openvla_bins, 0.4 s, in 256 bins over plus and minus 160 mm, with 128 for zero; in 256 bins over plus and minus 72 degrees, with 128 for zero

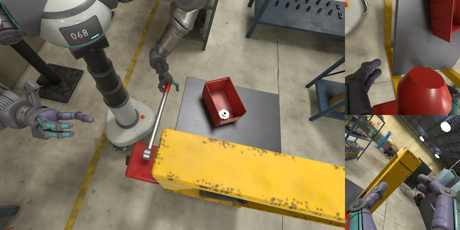R -170 17 313, 97 15 -17, -21 29 -94, 40, tips 0 -26 96, 8 25 96, -8 25 97. L -11 -111 768, 25 55 80, 95 4 -32, 56, tips 0 34 96, 8 -33 96, -8 -33 97. Camera 1022, 3 -40 -92

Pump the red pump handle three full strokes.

128 128 128 128 128 128 122 128 128 128 128 128 128 128 128 128 127 139 142 123 127 128 171 128 129 129 128 128 128 128 128 128
